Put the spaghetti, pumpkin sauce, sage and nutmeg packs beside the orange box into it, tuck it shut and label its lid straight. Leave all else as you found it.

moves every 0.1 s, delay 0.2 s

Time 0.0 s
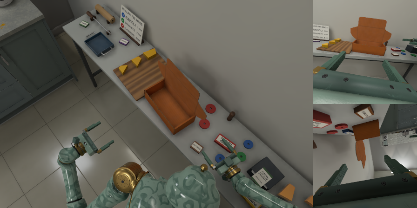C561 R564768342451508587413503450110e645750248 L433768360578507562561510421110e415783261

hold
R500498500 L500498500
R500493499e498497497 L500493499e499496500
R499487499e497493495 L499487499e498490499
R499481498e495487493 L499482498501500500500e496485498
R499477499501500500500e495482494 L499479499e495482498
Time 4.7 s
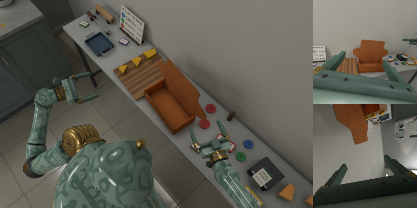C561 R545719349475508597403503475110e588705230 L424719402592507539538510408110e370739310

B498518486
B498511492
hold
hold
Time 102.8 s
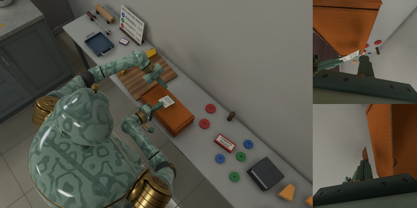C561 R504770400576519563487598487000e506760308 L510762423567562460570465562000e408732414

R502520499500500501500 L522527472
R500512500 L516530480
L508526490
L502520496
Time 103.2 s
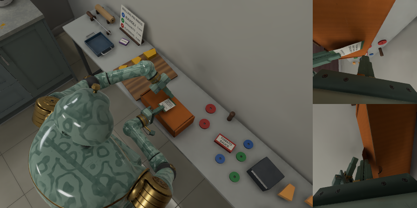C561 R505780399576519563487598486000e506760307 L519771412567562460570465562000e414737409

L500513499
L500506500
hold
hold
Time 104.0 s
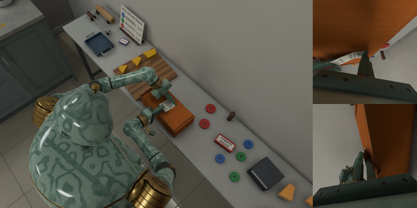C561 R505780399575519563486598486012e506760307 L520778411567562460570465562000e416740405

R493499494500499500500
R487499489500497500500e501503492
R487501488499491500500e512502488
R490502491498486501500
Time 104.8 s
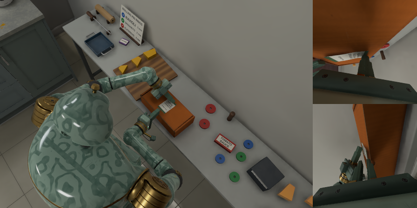C561 R498780393560522577488598481012e513761300 L520779411567562460570465562000e416740405

R490503491498482501500
R492504492498483501495
R495509494498485501500
R498514497499488501493 L499503500
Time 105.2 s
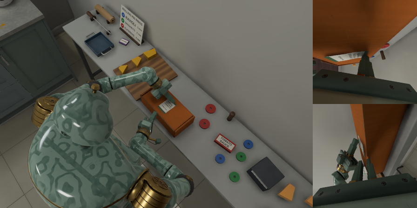C561 R494781390537525589492597476012e524759294 L520779411567562460570465562000e416740405

R503516502500493501500e512493501 L494503496
R506516505 L489503492
R505510505 L486504489
L485505488
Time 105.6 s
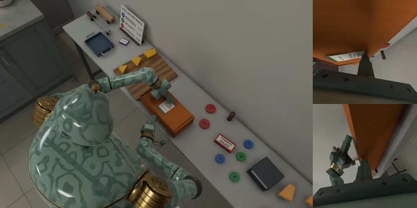C561 R494787389524527593494596474000e532755291 L519779410568562460570464562000e415741405

L485505487
L485505487
L485505487
L484505487
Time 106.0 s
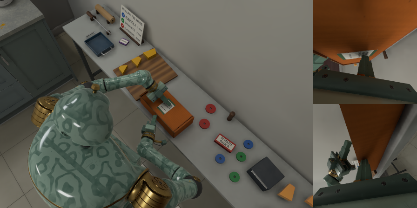C561 R494789390524526594495597474000e532755292 L514778406568562461569463563000e408743405

L485505487
L487503488
L495494495
L505485504
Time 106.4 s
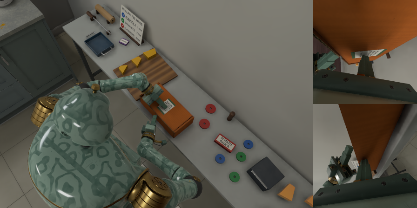C561 R494789390524526594495596474000e532755292 L509779402568562461569463563000e402744405

L520484516
L529493524
L528501524
L521508518
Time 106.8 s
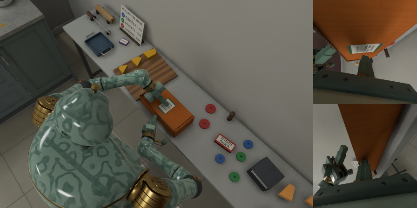C561 R495789390524527593495596474000e532755292 L513774405567562460570465562000e405742407

L512512510
L505512504
L500508501
hold
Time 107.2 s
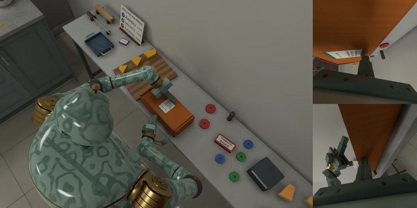C561 R495789390524527593494596474000e532755292 L521778411567562460570465562000e417739406

hold
R497488488 L499490500
R497477476499500500532 L498478502500500501533
R509471467498499502500 L491469510
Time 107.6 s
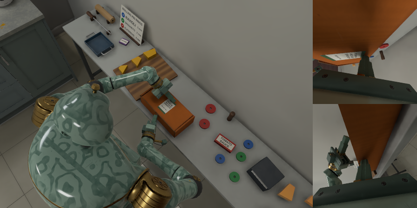C561 R495789390524527593495596474000e532755292 L521778411567562460570465562000e418740405

R522471463497498503540 L482470519500500500540
R530476459497499503540 L476474528500500500540
R533484456498499501540e533470457 L473479532500500500540
R534494454501500499536e527469454 L472481533500500500536
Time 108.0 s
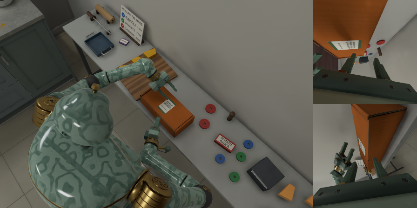C561 R500777376521531593492595470061e541751281 L516766417567562460570465562067e414736410

R535502456503501498524 L473482531500500500518
R530508465503502497500 L478485525
R524508476503502497500 L484490518
R514506488 L492495510
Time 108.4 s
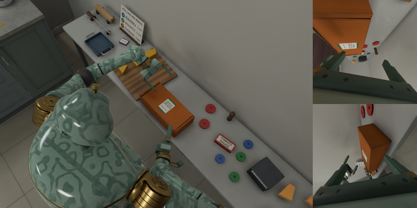C561 R514775357522530593493595471110e552738262 L505758431567563461570465562110e406731415

hold
R500500499
hold
hold
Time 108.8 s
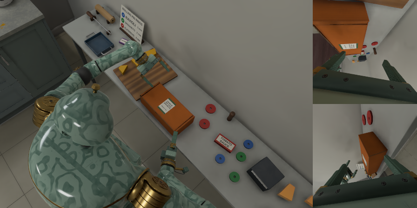C561 R518777352524527593494596473110e553734255 L502756434567563460570465562110e405728417

hold
hold
hold
hold
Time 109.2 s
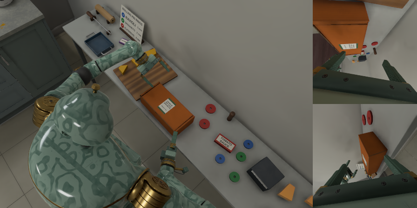C561 R518777352524527593494596473110e553734255 L502756434567563460570465562110e405728417

hold
hold
hold
hold
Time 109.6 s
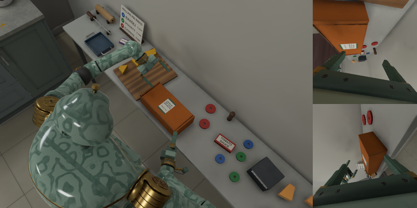C561 R518777352524527593494596473110e553734255 L502756434567563460570465562110e405728417

done
